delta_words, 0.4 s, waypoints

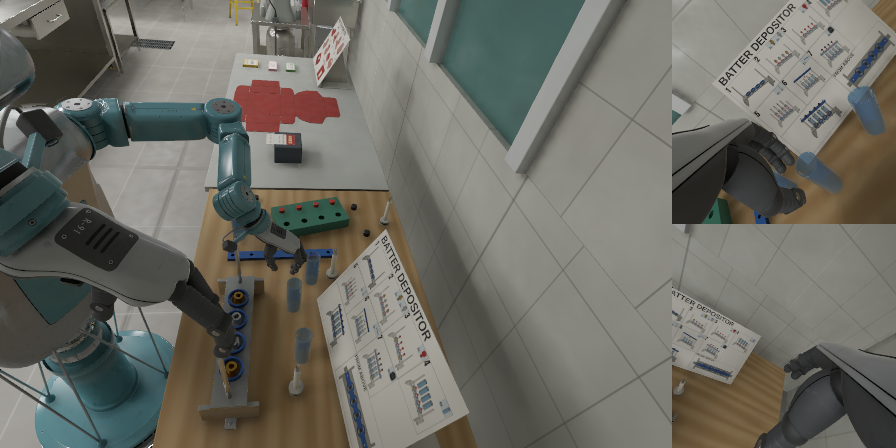R -127 314 178, 0 100 0, 99 0 -16, 96, tips 15 -12 123, 21 106 124, 4 106 125. L -53 707 573, 1 100 0, -100 1 -3, 30, tips 15 -24 125, 24 -69 125, 7 -70 125. Base. Camera 856, 8 69 72, 99 -11 0

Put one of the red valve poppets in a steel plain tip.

R right 0 L right 24 down 23 away 165 cw 12 open 1t500500500i500500500m500500500 B500500500
